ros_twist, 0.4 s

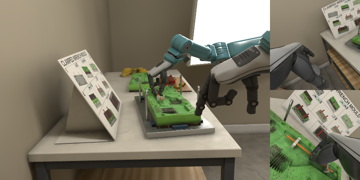R 717 -35 879, 0 0 -100, 100 10 0, 0, tips 16 39 124, 16 55 126, 6 45 62. L 597 485 976, 2 -34 -94, -100 -5 -1, 61, tips 15 5 124, 15 -99 125, 6 -44 74. Base. Camera 740 953 1136, 7 -97 -24, -100 -6 -5

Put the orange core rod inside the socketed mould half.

right_twist: {linear: {x: 0.001, y: 0.000, z: -0.016}, angular: {x: 0.00, y: 0.00, z: -0.01}}
right_gripper: {position: 0.000}
right_thumb: {thumb_x: -0.004, thumb_y: -0.035, thumb_z: 0.012}
right_index: {index_x: -0.006, index_y: 0.034, index_z: 0.012}
right_middle: {middle_x: 0.000, middle_y: 0.000, middle_z: 0.000}
left_twist: {linear: {x: 0.000, y: 0.000, z: 0.000}, angular: {x: 0.00, y: 0.00, z: 0.00}}
left_gripper: {position: 0.061}
left_thumb: {thumb_x: 0.000, thumb_y: 0.000, thumb_z: 0.000}
left_index: {index_x: 0.000, index_y: 0.000, index_z: 0.000}
left_middle: {middle_x: 0.000, middle_y: 0.000, middle_z: 0.000}
cmd_vel: {linear: {x: 0.000, y: 0.000}, angular: {z: 0.000}}
